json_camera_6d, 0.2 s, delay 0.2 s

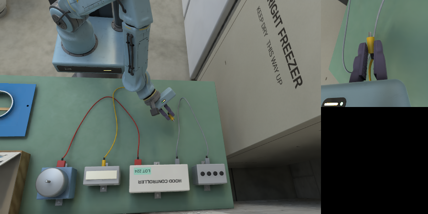R 31 36 833, 61 70 36, -77 64 6, 12. Camera 1653, 12 -39 -91
{"arm": {"position": [0.031, 0.036, 0.833], "rotation": [0.191, 0.309, -0.932, -0.766, 0.641, 0.056], "gripper": 0.012}}

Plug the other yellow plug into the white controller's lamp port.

{"arm": {"position": [-0.006, 0.094, 0.813], "rotation": [-0.067, 0.379, -0.923, -0.862, 0.444, 0.245], "gripper": 0.000}}
